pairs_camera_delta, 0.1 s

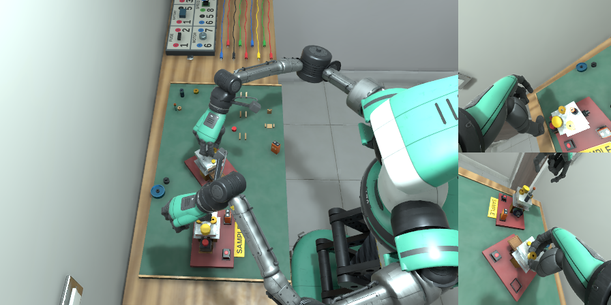R -47 -8 1234, 0 56 83, -54 70 -47, 11, tips 14 33 124, 24 59 125, 5 58 124, -10 40 58, -21 40 53. L -105 170 1030, 1 57 82, 100 1 -1, 38, tips 15 -10 114, 15 -83 115, 6 -43 74, -10 -41 66, -22 -39 60. Base. Camera 1157, 0 -57 -82

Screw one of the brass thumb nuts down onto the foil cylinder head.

R: position x=+1 y=+1 z=-1 rotation rx=+0.1 ry=+16.2 rz=+23.5 grip=-11 thumb thumb_x=+3 thumb_y=+19 thumb_z=-6 index index_x=-2 index_y=-8 index_z=-3 middle middle_x=+0 middle_y=-7 middle_z=-3 ring ring_x=+0 ring_y=+1 ring_z=-2 little little_x=+0 little_y=+1 little_z=-1 | L: position x=+0 y=+0 z=-1 rotation rx=+0.0 ry=-0.1 rz=+0.0 grip=+1 thumb thumb_x=+0 thumb_y=+0 thumb_z=+0 index index_x=+0 index_y=+0 index_z=+0 middle middle_x=+0 middle_y=+0 middle_z=-1 ring ring_x=+0 ring_y=+0 ring_z=+0 little little_x=+0 little_y=+0 little_z=+0 | base forward=+0 left=+0 turn_left=+0.0
